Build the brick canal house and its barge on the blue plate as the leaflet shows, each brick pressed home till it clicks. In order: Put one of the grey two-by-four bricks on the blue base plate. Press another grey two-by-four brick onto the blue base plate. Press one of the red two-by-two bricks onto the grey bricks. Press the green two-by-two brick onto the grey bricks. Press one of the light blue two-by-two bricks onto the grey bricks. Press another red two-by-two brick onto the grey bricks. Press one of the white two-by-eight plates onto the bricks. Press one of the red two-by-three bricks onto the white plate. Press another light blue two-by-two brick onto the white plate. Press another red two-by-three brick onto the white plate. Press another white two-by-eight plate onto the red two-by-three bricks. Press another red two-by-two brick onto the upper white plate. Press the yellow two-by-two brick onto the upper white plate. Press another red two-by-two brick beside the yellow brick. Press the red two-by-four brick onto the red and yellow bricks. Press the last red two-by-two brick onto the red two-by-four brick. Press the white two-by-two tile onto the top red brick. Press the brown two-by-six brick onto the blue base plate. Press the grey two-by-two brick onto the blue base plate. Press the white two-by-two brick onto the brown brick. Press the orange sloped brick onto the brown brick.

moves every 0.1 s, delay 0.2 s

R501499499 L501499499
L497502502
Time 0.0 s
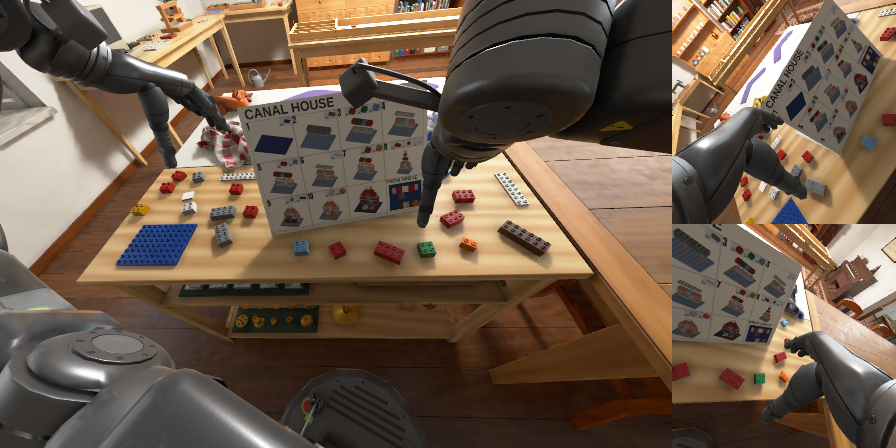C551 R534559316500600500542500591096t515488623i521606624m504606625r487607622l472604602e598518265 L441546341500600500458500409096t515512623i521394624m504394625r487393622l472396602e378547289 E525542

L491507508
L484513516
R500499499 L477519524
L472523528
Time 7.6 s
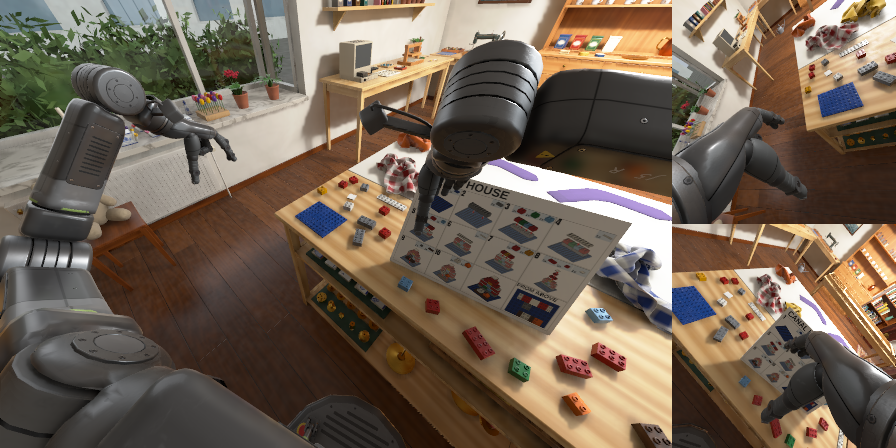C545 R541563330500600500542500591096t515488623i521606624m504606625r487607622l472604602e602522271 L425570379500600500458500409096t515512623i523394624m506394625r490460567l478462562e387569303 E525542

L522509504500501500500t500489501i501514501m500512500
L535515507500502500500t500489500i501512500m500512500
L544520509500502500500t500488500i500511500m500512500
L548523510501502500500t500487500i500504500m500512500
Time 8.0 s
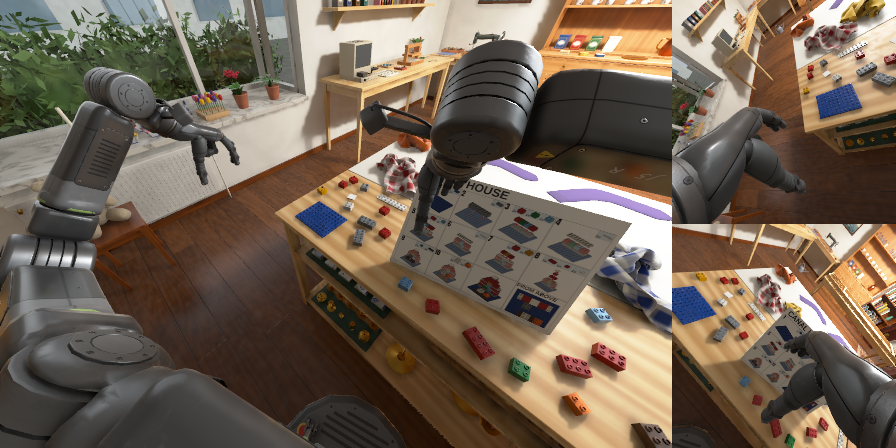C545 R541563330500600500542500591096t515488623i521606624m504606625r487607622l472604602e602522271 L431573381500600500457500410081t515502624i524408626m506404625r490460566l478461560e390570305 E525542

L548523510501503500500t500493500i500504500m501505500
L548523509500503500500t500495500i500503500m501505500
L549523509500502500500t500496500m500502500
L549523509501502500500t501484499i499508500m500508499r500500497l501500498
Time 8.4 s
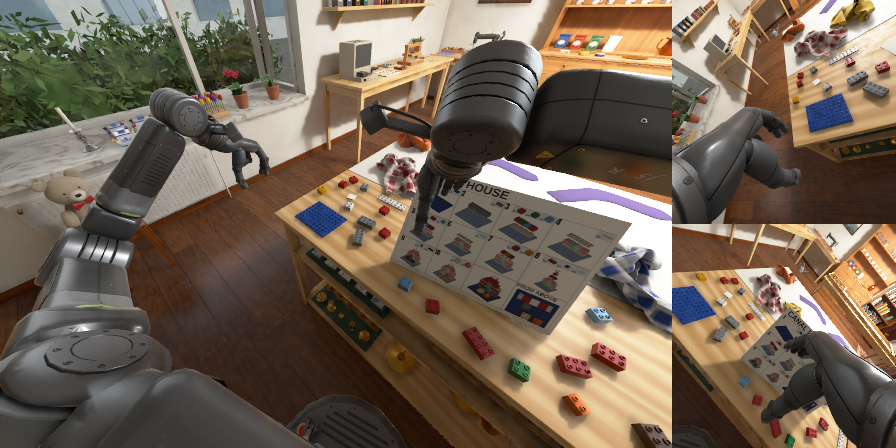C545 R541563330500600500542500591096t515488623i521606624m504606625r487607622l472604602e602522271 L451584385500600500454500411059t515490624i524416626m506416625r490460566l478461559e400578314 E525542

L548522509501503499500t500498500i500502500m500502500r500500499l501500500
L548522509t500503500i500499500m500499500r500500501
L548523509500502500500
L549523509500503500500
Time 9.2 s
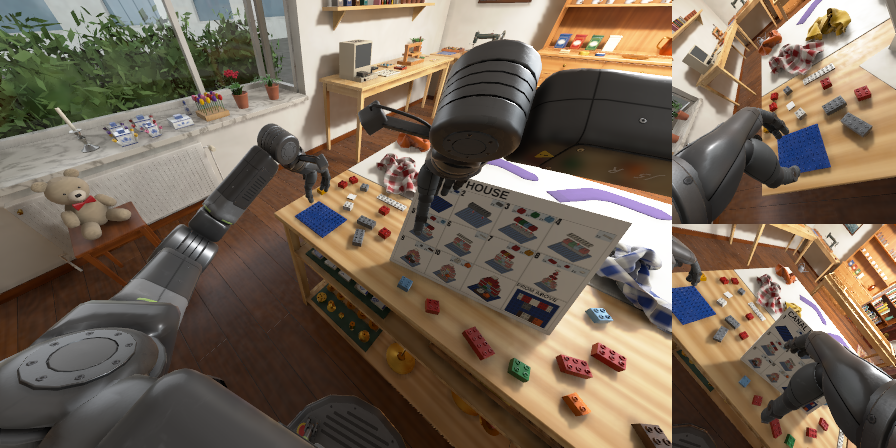C545 R541564330500600500542500591096t515488623i521606624m504606625r487607622l472604602e601522271 L492605394500600500447500415054t515487624i524419626m506418625r490460566l479461559e429590326 E525542

L548523509501502500500
L548525509500503500500
L545526508
L538528507501502500500
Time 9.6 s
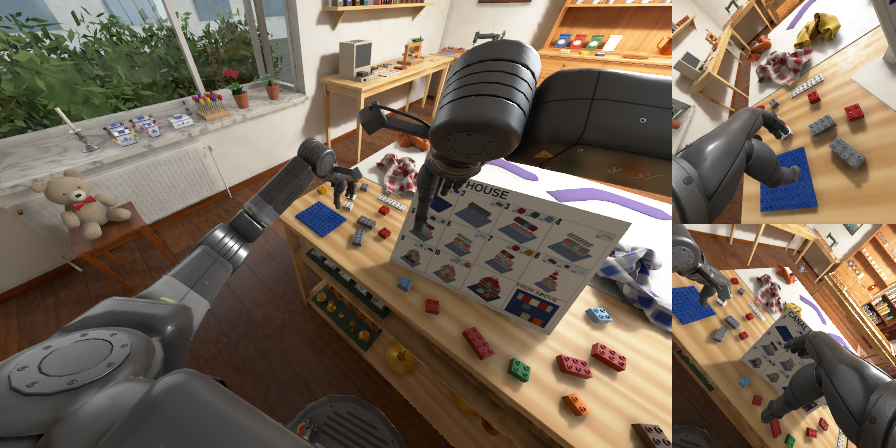C545 R541563330500600500542500591096t515488623i521606624m504606625r487607622l472604602e601522271 L515617399499600499444499417054t515487624i524419626m506418625r490460566l479461559e446592328 E525542

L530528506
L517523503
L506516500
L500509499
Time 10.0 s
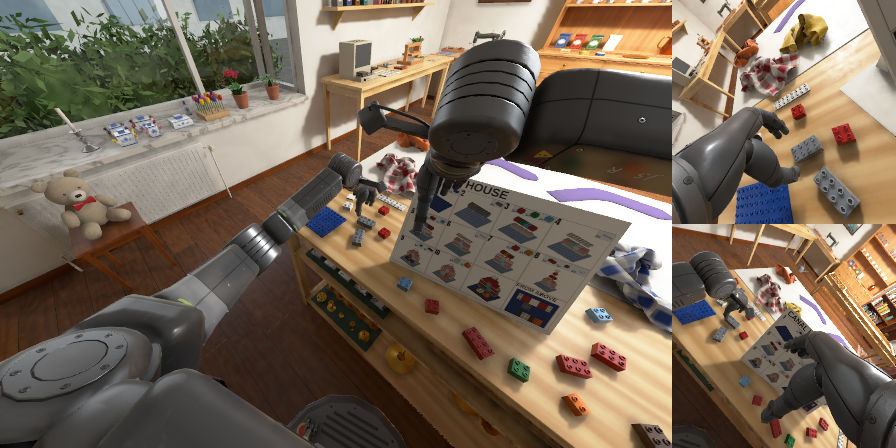C545 R541563330500600500542500591096t515488623i521606624m504606625r487607622l472604602e601522271 L527628401499600500442499418054t515487624i524419626m506418625r490460566l479461559e458593328 E525542

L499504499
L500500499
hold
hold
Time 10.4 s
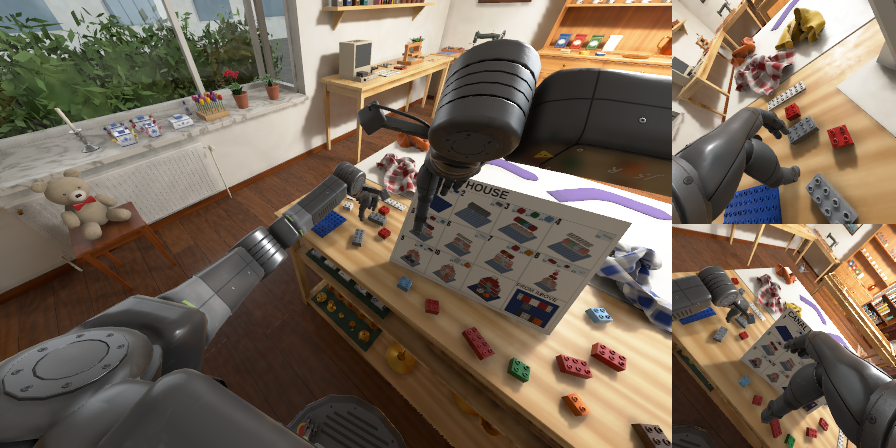C545 R541563330500600500542500591096t515488623i521606624m504606625r487607622l472604602e601522271 L528631402499600500443500418054t515487624i524419626m506418625r490460566l479461559e459594327 E525542

L501499500
L508499502
L516500506
L523500509
L525501509500501500500
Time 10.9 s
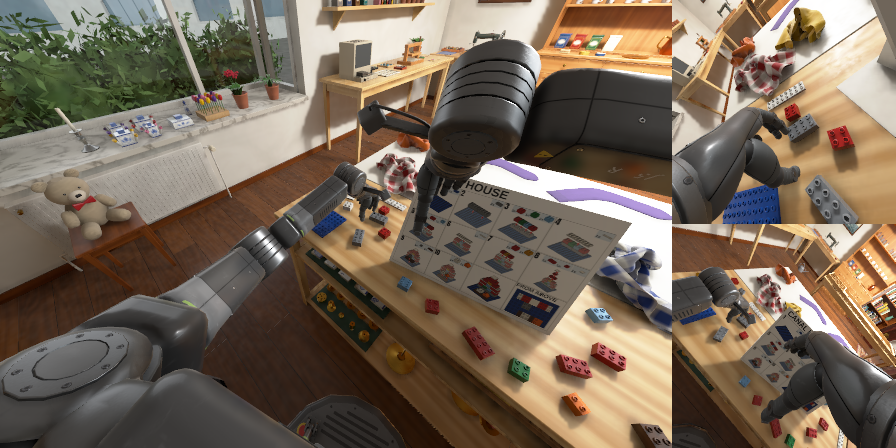C545 R541563330500600500542500591096t515488623i521606624m504606625r487607622l472604602e601522271 L531632403500600500443500418054t515487624i524419626m506418625r490460566l479461559e463592328 E525542

L520500507
L513499504
L506499502
L503499501
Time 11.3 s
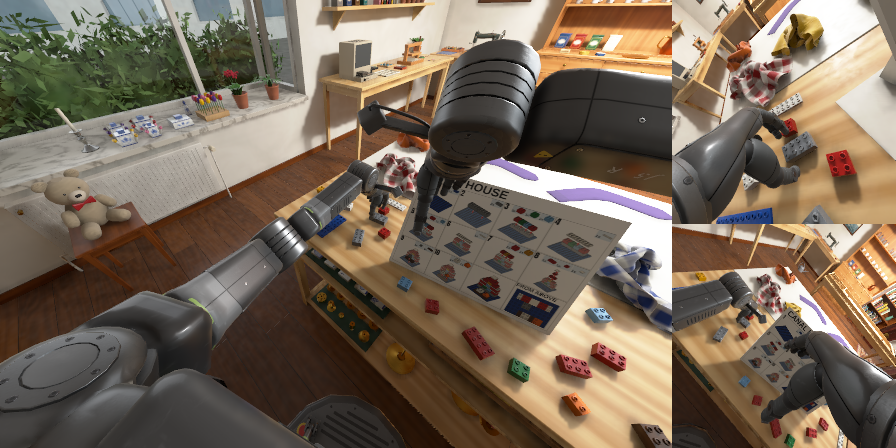C545 R541564330500600500542500591096t515488623i521606624m504606625r487607622l472604602e601522271 L539633406499600500442499419054t515487624i524419626m506418625r490460566l479461559e473586328 E525542

L501499500
hold
hold
L500507498500499499500t500497500i500503500m500503500
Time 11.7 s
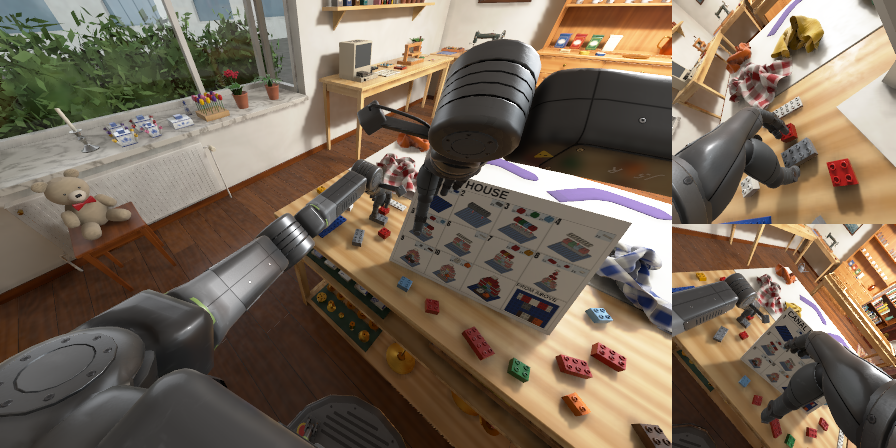C545 R541563330500600500542500591096t515488623i521606624m504606625r487607622l472604602e601522271 L540633407500600500442500419054t515487624i524419626m506418625r490460566l479461559e475585328 E525542

L499515498t500495500i500505500m500505500
L499517498m500505500
L500513498t500496500i500506500m500505500
L500510498t500496500i500506500m500505500
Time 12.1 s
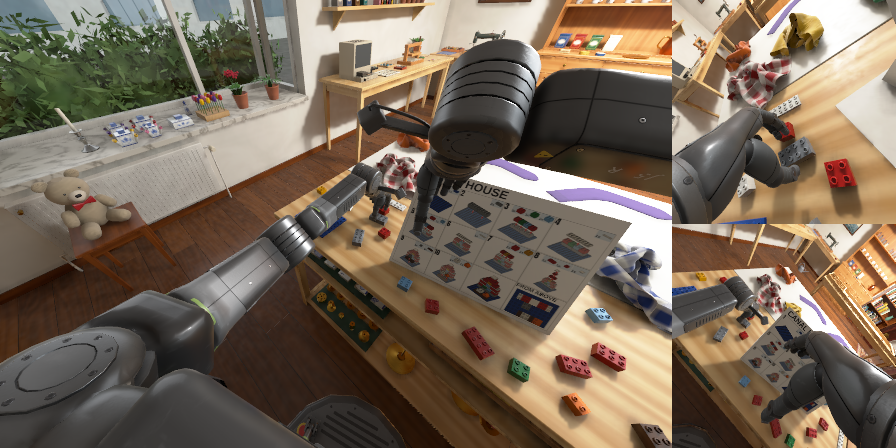C545 R541563330500600500542500591096t515488623i521606624m504606625r487607622l472604602e601522271 L540637407500600500443500418047t515484624i524422626m506422625r490460566l479461559e475587328 E525542

L500506499i500506500m500505500
Lt500496500i500506500m500504500
Lt499496500i500506500m500504501
L499501499t499496500i500506500m500504501
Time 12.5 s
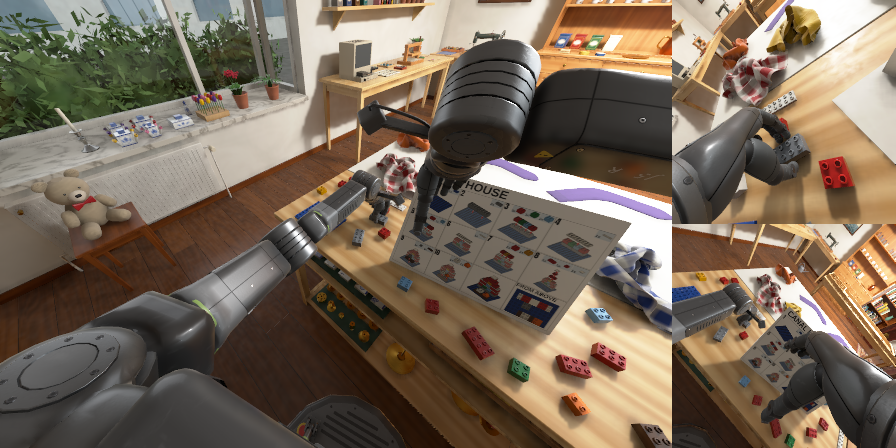C545 R541563330500600500542500591096t515488623i521606624m504606625r487607622l472604602e601522271 L540641407501600500443501418035t516479624i524430626m506429625r490460566l479461559e476588327 E525542

Lt500496500i500506500m500505500
Lt500501500i500501500m500506500
L499501498t500498499i500503499m500501499
Lt501483496i499509497m500506497r500500498l500500499
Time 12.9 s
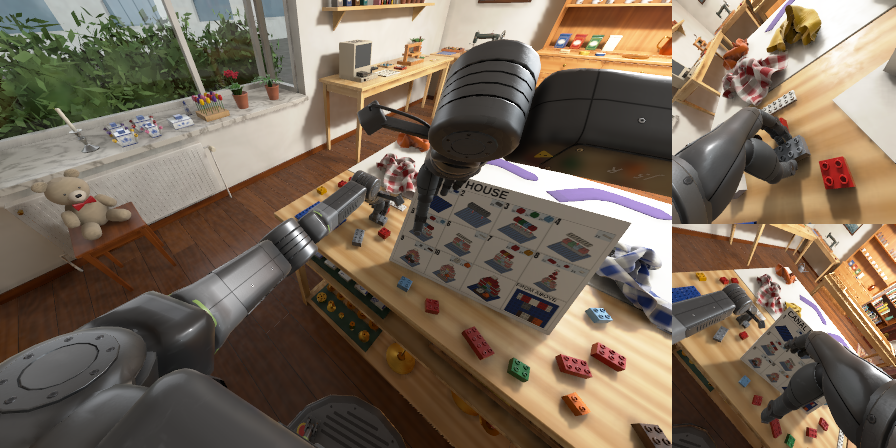C545 R541563330500600500542500591096t515488623i521606624m504606625r487607622l472604602e601522271 L540641407501600500443501418029t515478625i524435626m506433626r490460566l479461559e476588327 E525542

Lt503469490i498515495m499511495r500500497l500500497
Lt504461485i497519493m499516493r500500497
Lt505463486r500500497l501500497
Lr500500497
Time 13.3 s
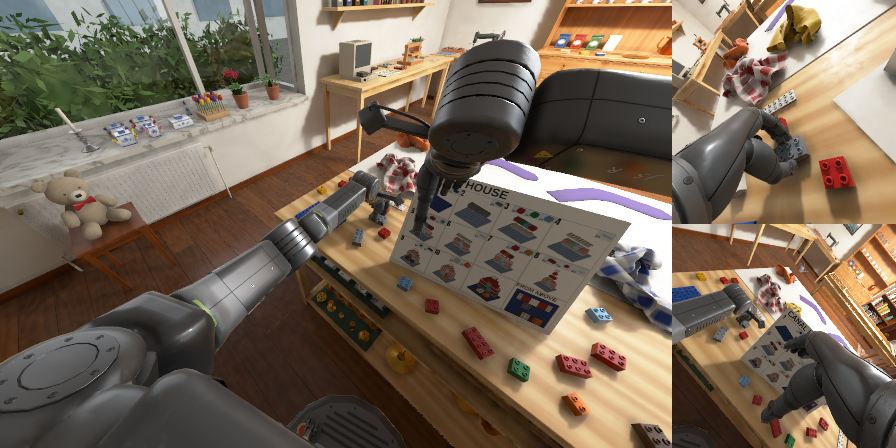C545 R541563330500600500542500591096t515488623i521606624m504606625r487607622l472604602e601522271 L540641407501600500443501418026t514476624i524436626m506434625r490460564l479461557e476588327 E525542

L499493498r500500497l501499498
L498483498r500500497l500500498
L491474498
L482472497500501500500r500499497l500500498
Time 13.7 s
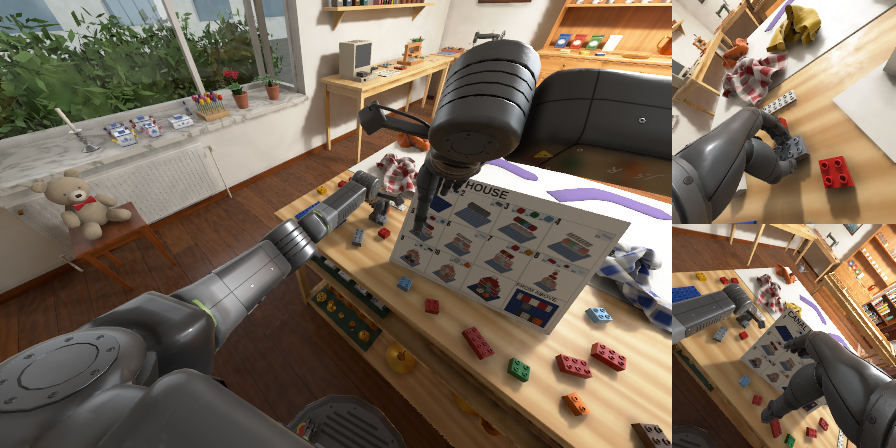C545 R541564330500600500542500591096t515488623i521606624m504606625r487607622l472604602e601522271 L540639407501600500443500418026t514475624i524436626m506434625r490460561l479460555e475588327 E525542

L468478494500502500500
L456485493500503500500
L450492493500503500500r499499499l500499499
L450495493500503500500e453508497
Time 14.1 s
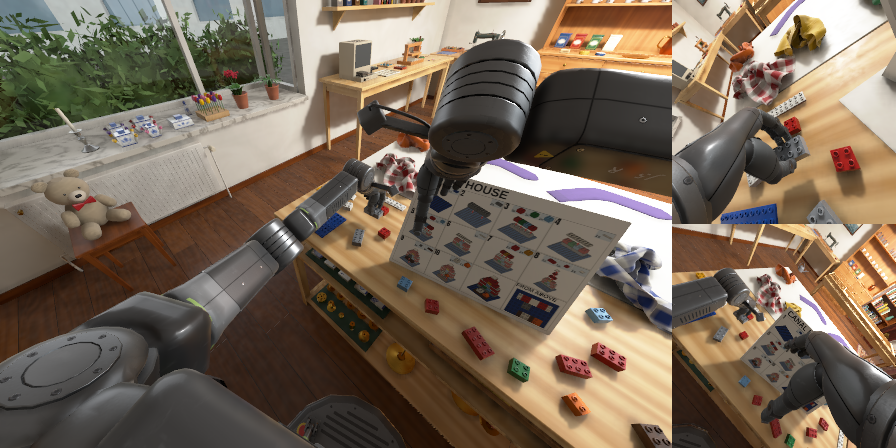C545 R541563330500600500542500591096t515488623i521606624m504606625r487607622l472604602e601522271 L530630405500600501441501419026t514475624i524436626m506434625r490459558l479460553e460592328 E525542

L450497492499503500500
L449498492499503500500r500499499l500499499
L450500492500503500500
L450502493500503500500
